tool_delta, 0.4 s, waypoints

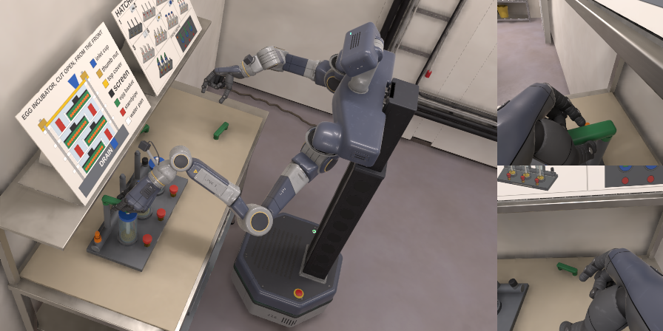R 83 1230 1392, -35 77 -54, -85 -1 53, 40, tips 15 9 125, 15 85 125, 6 43 74, -10 40 66, -22 39 59. L -175 1286 919, -62 77 15, 26 2 96, 13, tips 17 -27 124, 16 -65 125, 7 -45 63, -10 -43 56, -22 -42 51. Base. Camera 2344, 13 75 65, 99 -17 0

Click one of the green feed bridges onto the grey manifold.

R500500500500500500501t500500500i500500500m500501499r500500499l500500500 L501502501500500500493t498496500i500505500m500501511r500503510l501503509 B500500500
